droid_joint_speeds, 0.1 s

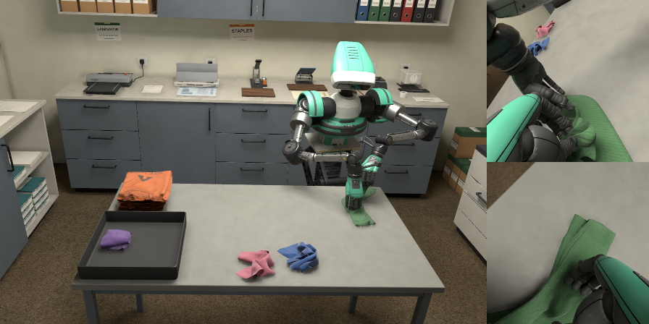R joints 61 32 -46 88 53 -100 53, 541 -147 34, -46 19 -86, 85 -19 -50, 53, tips 14 14 124, 21 82 125, 4 82 125, -13 80 122, -28 83 110. L joints 88 29 -85 106 67 -58 24, 473 -73 82, 0 -1 -100, -56 83 -1, 0, tips 17 -45 122, 19 -60 126, 4 -56 125, -13 -51 122, -28 -53 109. Torso joints 216. Base. Camera 1999 -1075 1012, -87 23 -44, 24 97 3

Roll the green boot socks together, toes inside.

[0.00, 0.00, 0.00, 0.00, 0.00, 0.00, 0.00, 0.43, 0.000, 0.000, 0.000, 0.000, 0.000, 0.000, 0.000, 0.000, 0.000, 0.000, 0.000, 0.000, 0.000, 0.000, 0.000, 0.02, -0.12, -0.06, 0.21, -0.42, -0.25, 0.80, 1.00, 0.000, 0.000, 0.000, 0.000, 0.000, 0.000, 0.000, 0.000, 0.000, 0.000, 0.000, 0.000, 0.000, 0.000, 0.000, 0.000, 0.000, 0.000, 0.00]
